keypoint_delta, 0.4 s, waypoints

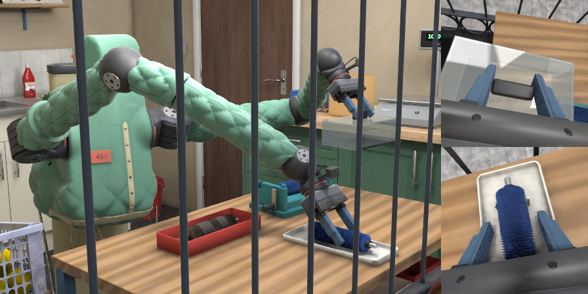R 289 489 1373, 49 73 -47, -69 0 -72, 63. L 425 269 1834, 44 72 -54, -78 0 -63, 52. Base. Camera 522, 0 20 98, 100 1 0

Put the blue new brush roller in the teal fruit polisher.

R501508500 L500500500507499507492499494 B500500500
